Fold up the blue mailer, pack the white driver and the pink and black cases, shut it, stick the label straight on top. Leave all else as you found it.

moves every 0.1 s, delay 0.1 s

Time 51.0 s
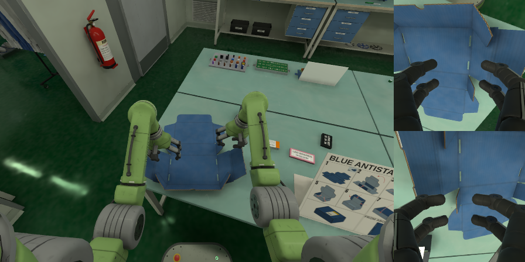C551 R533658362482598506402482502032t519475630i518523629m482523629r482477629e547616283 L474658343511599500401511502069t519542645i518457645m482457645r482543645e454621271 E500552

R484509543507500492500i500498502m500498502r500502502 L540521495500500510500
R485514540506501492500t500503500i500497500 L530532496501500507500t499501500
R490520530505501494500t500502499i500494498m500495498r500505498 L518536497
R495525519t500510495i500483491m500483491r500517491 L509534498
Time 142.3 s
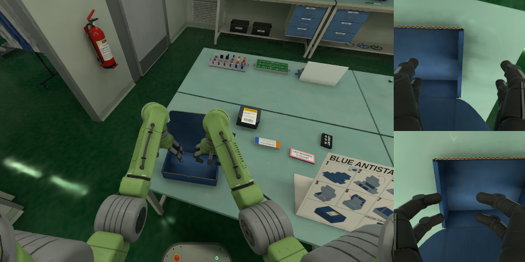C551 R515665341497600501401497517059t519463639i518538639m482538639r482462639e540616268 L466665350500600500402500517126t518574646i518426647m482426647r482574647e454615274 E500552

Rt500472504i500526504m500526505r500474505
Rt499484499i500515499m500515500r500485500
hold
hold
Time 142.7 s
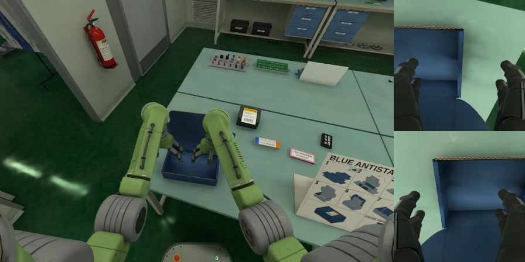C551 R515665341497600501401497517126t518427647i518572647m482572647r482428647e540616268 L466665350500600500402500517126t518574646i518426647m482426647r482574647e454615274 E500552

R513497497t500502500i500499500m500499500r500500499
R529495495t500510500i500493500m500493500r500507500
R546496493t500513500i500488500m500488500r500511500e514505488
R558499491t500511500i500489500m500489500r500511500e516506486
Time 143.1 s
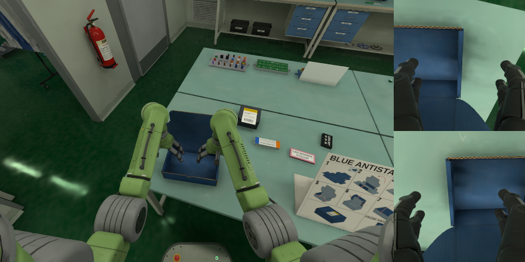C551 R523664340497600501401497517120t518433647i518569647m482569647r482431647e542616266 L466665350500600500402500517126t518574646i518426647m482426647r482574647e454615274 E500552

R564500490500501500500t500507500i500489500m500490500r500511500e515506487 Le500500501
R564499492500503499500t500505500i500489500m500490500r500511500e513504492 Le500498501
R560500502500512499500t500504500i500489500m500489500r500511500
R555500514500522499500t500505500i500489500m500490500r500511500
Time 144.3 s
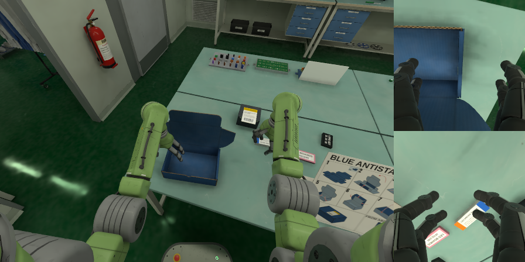C551 R579663360499600501460498592060t518458647i518534646m482534646r482466646e559609283 L466665350500600500402500517126t518574646i518426647m482426647r482574647e454614274 E500552

R526499533502536499500
R525501532502535499500
R522509527501530499500
R517518520501523499500
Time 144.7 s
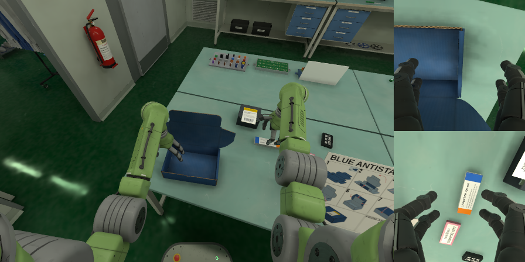C551 R590664374500600502510498599070t518457647i518543646m482543647r482457646e565602297 L466665350500600500402500517126t518574646i518426647m482426647r482574647e454614274 E500552

R509524511502513499500
R502523504502505499500
R499514500
hold
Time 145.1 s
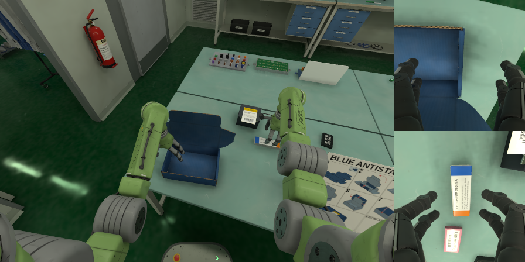C551 R594674378501600502526498596071t518457647i518543646m482543647r482456646e569601303 L466665349500600500402500517126t518574646i518426647m482426647r482574647e454614273 E500552

hold
hold
hold
hold
hold
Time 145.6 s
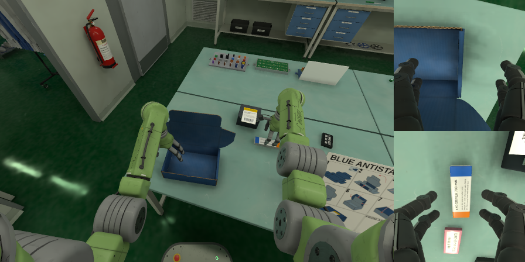C551 R594674378501600503526497596071t518457647i518543646m482543647r482456646e568602303 L466665350500600500402500517126t518574646i518426647m482426647r482574647e454614274 E500552

R498498499
hold
hold
hold
R503519500500501500500t500502500i500496500m500497500r500504500
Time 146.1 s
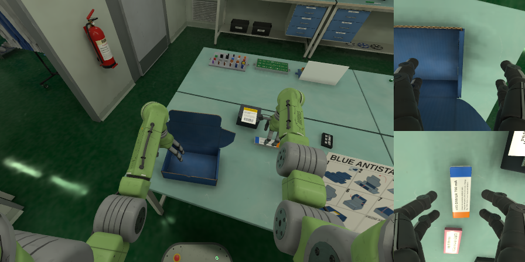C551 R594674378501600503526497596071t518457647i518543646m482543647r482456646e568602303 L466665350500600500402500517126t518574646i518426647m482426647r482574647e454614274 E500552

R506536501t500506499i500490499m500490499r500510499
R505535501t500500499i500499500m500499500r500501500
R502522500t500507499i500492499m500491499r500508499
R500512499t500502501i500498501m500498501r500502501
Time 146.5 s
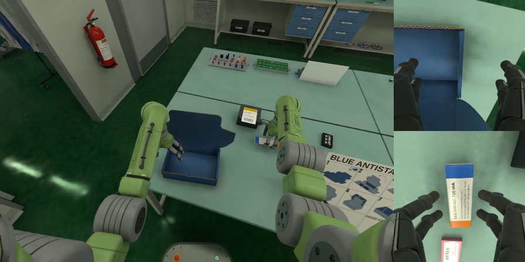C551 R595685379501600502527498596061t518461646i518538646m482537646r482462646e570604306 L466665350500600500402500517126t518574646i518426647m482426647r482574647e454614274 E500552

R499506498t500505501i500495501m500495501r500505501
Rt500505501i500496501m500496501r500504501
Rt500505500i500495500m500495500r500505500
Rt500506500i500495500m500494500r500506500
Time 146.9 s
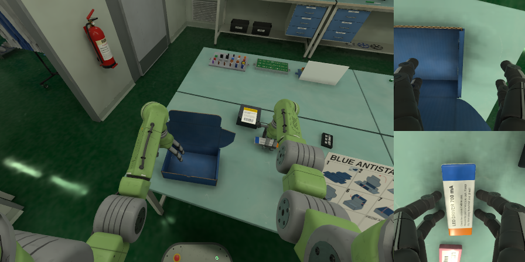C551 R595689379501600502527497596052t518466647i518534647m482533647r482466647e570605306 L466665349500600500402500517126t518574646i518426647m482426647r482574647e454614274 E500552

Rt500506500i500495500m500494500r500506500
Rt500506500i500495500m500494500r500506500
Rt500503499i500497499m500496499r500504499
Rt500509497i500487496m500487496r500513496
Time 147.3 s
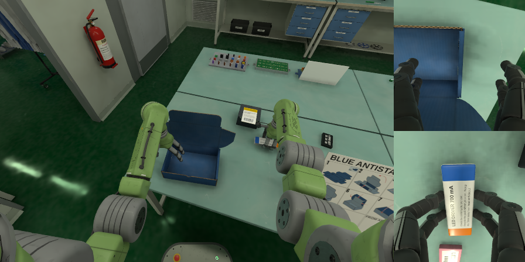C551 R595689379501600503527497596042t518471647i518529647m482529647r482471647e570605306 L466665350500600500402500517126t518574646i518426647m482426647r482574647e454614274 E500552

Rt500516495i500478493m500477492r500522493
R500496499t500519494i500474491m500473490r500526491 L498499499t500497500i500503500m500503500r500497500
R500484499t500518494 L494497500t500491500i500508500m500508500r500491500
R499469499m500474491 L488495501t500488500i500511499m500511499r500489499
R498452498500499500500e498489494 L480496502t500489500i500511499m500510499r500490499
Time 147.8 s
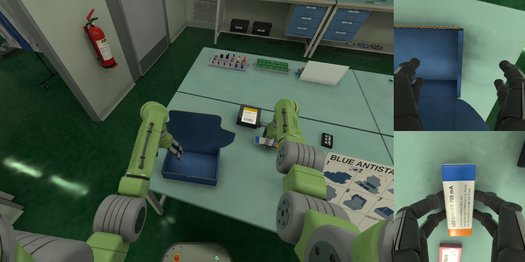C551 R595685379501600503527497596039t518472646i518528646m482527646r482472646e570604305 L464664350500600500402500517119t518568647i518432647m482432647r482567648e453613274 E500552

R495443494500496500500e496488492 L473498503t500492500i500511500m500511500r500490499e496499503
R486450484500485500500 L470499504t500494500i500512500m500512500r500489500
R477467474499473500500 L469500505t500495500i500511500m500512500r500489500
R473484468499467500500 L470500505t500495500i500505500m500505500r500495500
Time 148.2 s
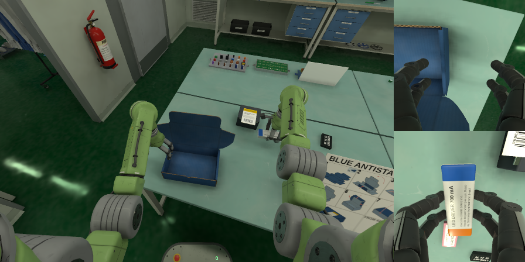C551 R592667375501600504512496599039t518473646i518528646m482527646r482472646e566605297 L453665352500600500402500517093t518556647i518447647m482447647r482554647e450615276 E500552

R472493467499466500500 L470499505t500493500i500503500m500503500r500496500
R471499466498465501500 L470499505t500501500i500507500m500507500r500494500
R471500466498465501500 L471499505t500488500i500526497m500527497r500474497
R471500466499465500500 L474499504t500498500i500500501m500499500r500499500
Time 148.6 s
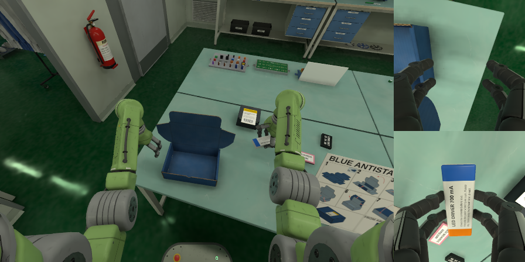C551 R580664361500600504463497593039t518473646i518528646m482527646r482472646e559611283 L441665355500600500402500517081t518552647i518455646m482455647r482546647e446614279 E500552

R471500466499465500500 L477499503t500498499i500493500m500492500r500507500
R471499466499464500500 L482500502i500487501
R471499466499464501500 L487499502
R469500467499465501500e489511473 L493499500r500502500
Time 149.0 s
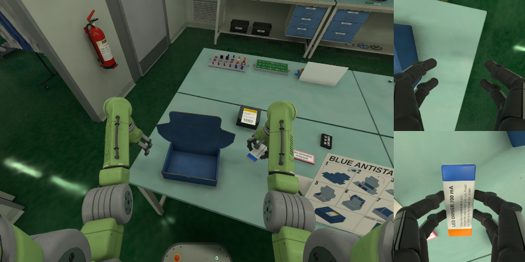C551 R569664349499600503427497568039t518473646i518528646m482527646r482472646e555615273 L433665357500600500402500517078t518548646i518454647m482454647r482546647e444614281 E500552

R465500469499466500500
R455500478499472500500
R444499490499480500500
R438500501499490500500
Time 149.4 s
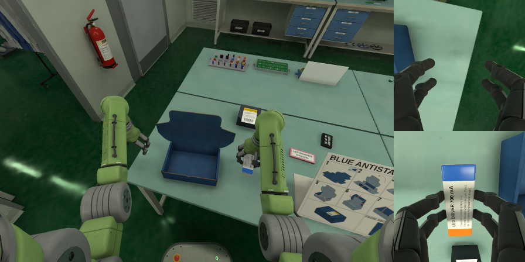C551 R554663338498600502404497527039t518473646i518528646m482527646r482472646e550618262 L431664357500600500402500517080t518548646i518452647m482452646r482548646e443613282 E500552

R437500509499496501500 L500500500
R437499512
R438499512
R443500510
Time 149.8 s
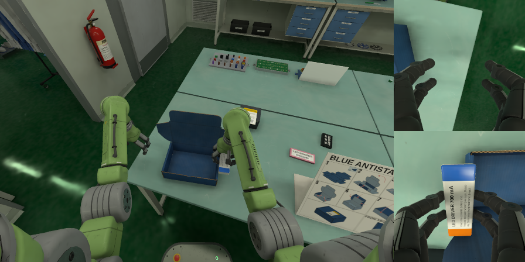C551 R528663341498600501402498518039t518473646i518528646m482527646r482472646e544616266 L431664358500600500402500517080t518548646i518452647m482452646r482548646e444613282 E500552

R451500508
R466505506
R479510503
R491508501
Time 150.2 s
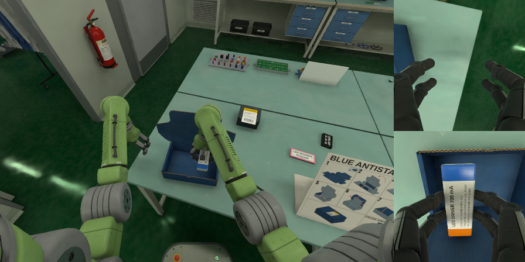C551 R508664346498600501402498518039t518473646i518528646m482527646r482472646e537613274 L431664357500600500402500517080t518548646i518452647m482452646r482548646e444614282 E500552

hold
hold
hold
hold
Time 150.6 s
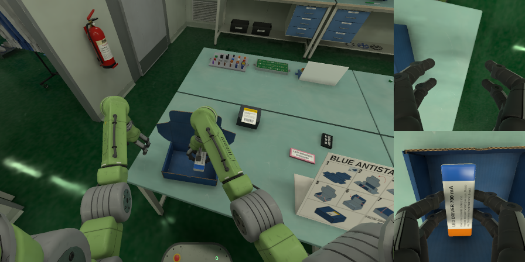C551 R505667346497600501402497518039t518473646i518528646m482527646r482472646e536614274 L431664357500600500402500517080t518548646i518452647m482452646r482548646e444614282 E500552

hold
R501500499
hold
hold
hold
